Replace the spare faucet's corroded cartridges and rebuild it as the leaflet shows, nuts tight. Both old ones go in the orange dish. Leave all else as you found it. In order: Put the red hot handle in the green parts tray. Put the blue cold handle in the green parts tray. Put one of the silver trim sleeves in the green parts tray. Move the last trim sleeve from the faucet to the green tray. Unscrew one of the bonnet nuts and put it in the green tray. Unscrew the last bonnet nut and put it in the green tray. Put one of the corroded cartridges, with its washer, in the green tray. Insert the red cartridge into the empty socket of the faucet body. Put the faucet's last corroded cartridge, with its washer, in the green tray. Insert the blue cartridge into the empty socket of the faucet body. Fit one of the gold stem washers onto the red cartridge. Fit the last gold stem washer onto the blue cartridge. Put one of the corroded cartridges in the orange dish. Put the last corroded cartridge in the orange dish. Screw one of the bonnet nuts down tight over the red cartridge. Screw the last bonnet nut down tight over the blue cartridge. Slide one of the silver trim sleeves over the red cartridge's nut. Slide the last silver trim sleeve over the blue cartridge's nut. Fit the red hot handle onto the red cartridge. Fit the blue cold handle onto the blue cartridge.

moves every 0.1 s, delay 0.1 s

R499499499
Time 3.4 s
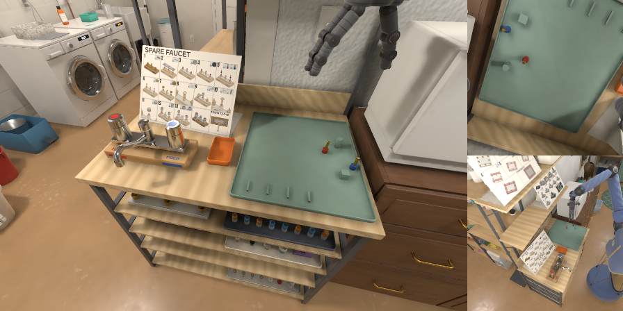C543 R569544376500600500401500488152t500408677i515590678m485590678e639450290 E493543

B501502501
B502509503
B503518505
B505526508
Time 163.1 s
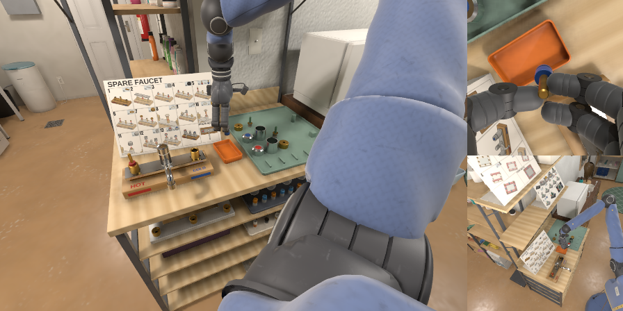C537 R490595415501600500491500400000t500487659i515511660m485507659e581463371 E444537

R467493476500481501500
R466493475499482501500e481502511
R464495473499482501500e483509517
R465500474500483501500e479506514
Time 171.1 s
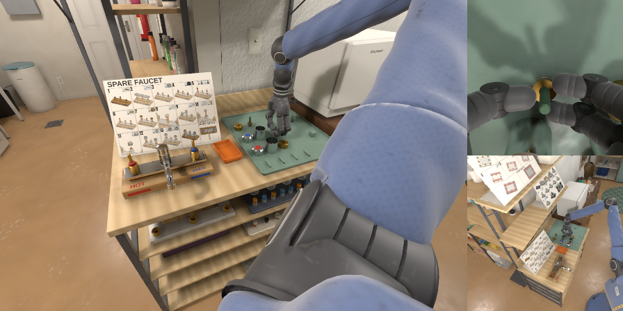C537 R548624455500600500537500407011t500480659i515516660m485512660e603484373 E444537

hold
hold
R500495499
R500491498
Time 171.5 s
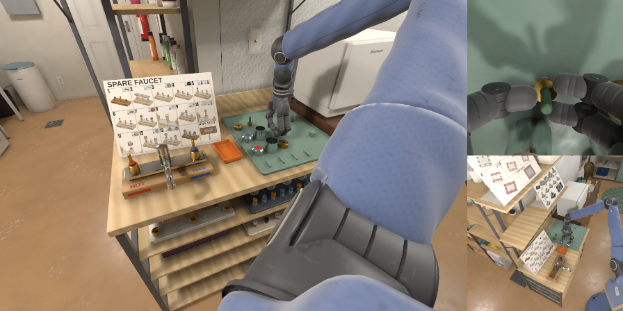C537 R548624455500600500537500407010t500481659i515516661m485513660e603484373 E444537

R500484498
R500479498
R500475499
R500475499
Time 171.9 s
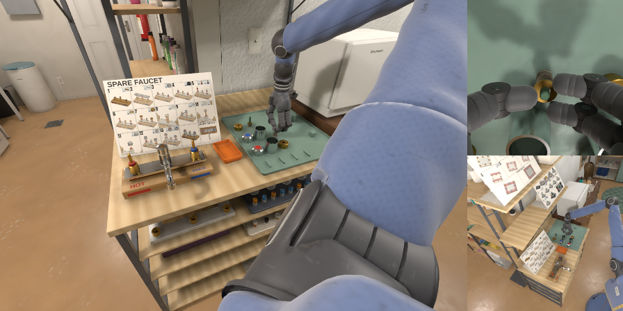C537 R548617454500600500537500407010t500481659i515516661m485513660e603481371 E444537

R500483499
hold
Rt500502499i500496498m500500501
hold
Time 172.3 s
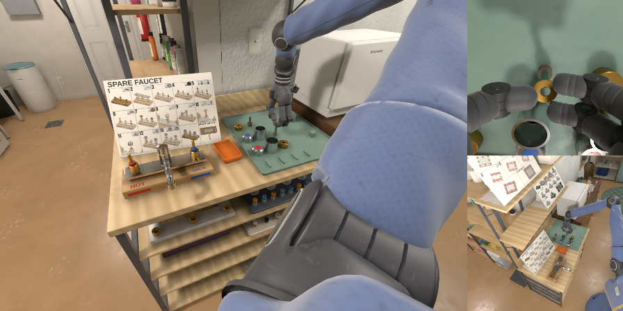C537 R548612455500600500537500407010t500481659i515516661m485513660e602477369 E444537

R499496498m500499499
R493489494
R484482489
R470480481
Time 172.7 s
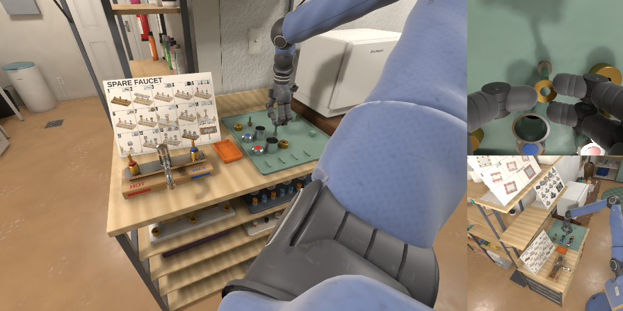C537 R546610453500600500537500407010t500481659i515516661m485512660e602476368 E444537

R458484474
R453488471
R453490471
R452490471499499500500m500499500
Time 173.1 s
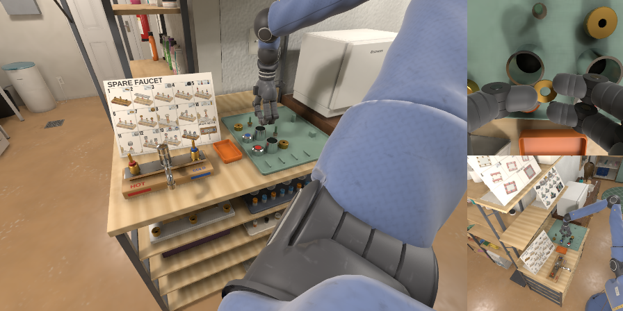C537 R528604443500600501537500407010t500481659i515516661m485512660e599473368 E444537

R452489471t500503499i500495497e483498510
R452489471e483497510
R452489471e482498511
R452490470e480498511
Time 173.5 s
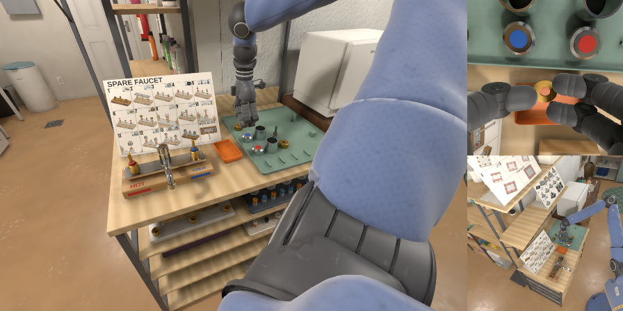C537 R508600431501600500538500407010t500481659i515516660m485512660e592471371 E444537

R452490470e478497511
R452489471e475495510
R452489471e473494510
R452490471e471493509
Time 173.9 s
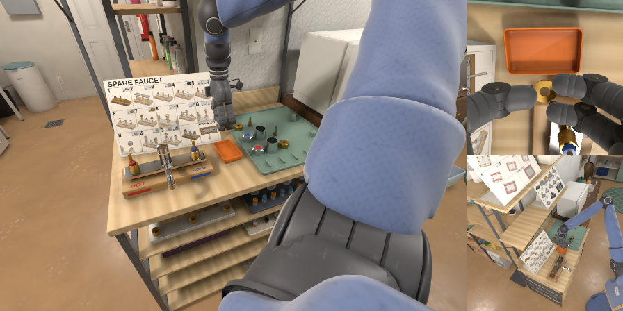C537 R487596419501600500538500407010t500481659i515516660m485512660e581467374 E444537

R452489471500499501500
R452490471
R452491471
R451491470e468502512
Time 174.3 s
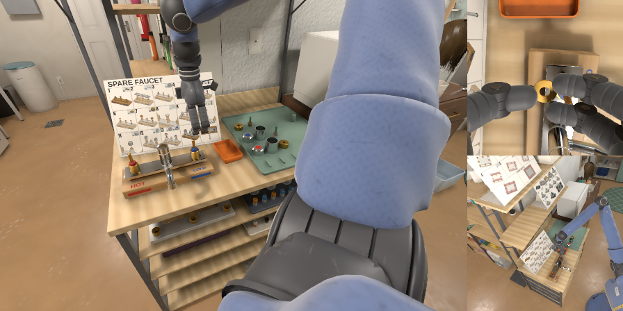C537 R466592407502600501538500408010t500481659i515516660m485512660e566462377 E444537

R451492470e469508516
R452494471e466506514
R452495472e464509516
R450495471e463515520
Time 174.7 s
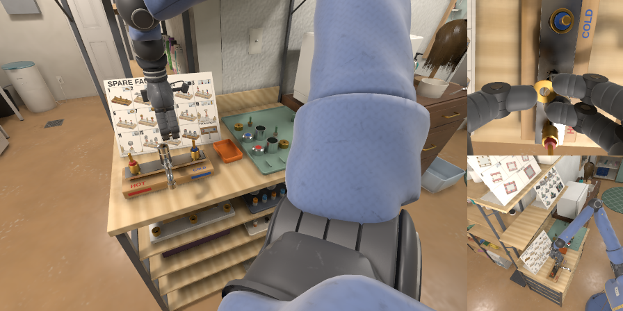C537 R446590394501600501538500408010t500481659i515516660m485512660e549461380 E444537

R451496471499499501500e462515518
R454500472e461515515
R459504475e463516514
R473511483e474516513
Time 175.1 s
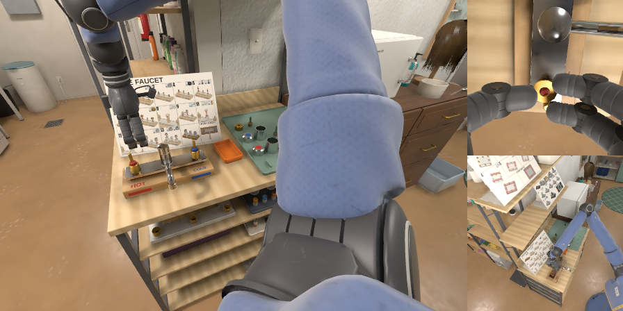C537 R426589382501600500539500408010t500481659i515515660m485512660e531465386 E444537

R486516491e486519515
R496511496e497516512
Rt500502499i500497499
R500498498500500501500
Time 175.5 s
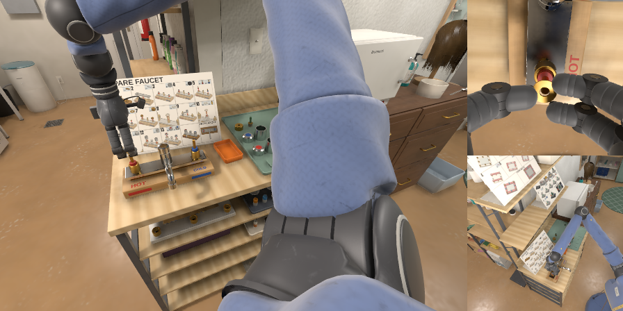C537 R420595379501600500539500408010t500481659i515515660m485512660e523471390 E444537

hold
hold
hold
hold
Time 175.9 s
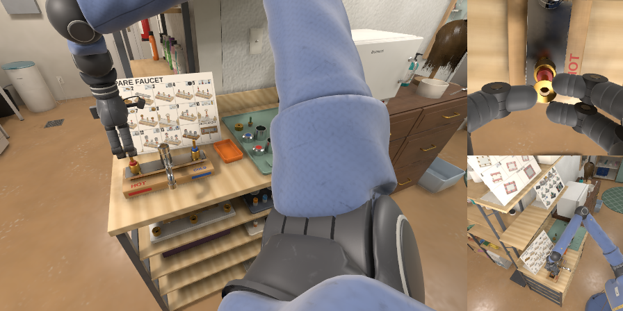C537 R420595379500600500539500408010t500481659i515515660m485512660e523472391 E444537

R500500498
R500501497
R500503498
R500503498
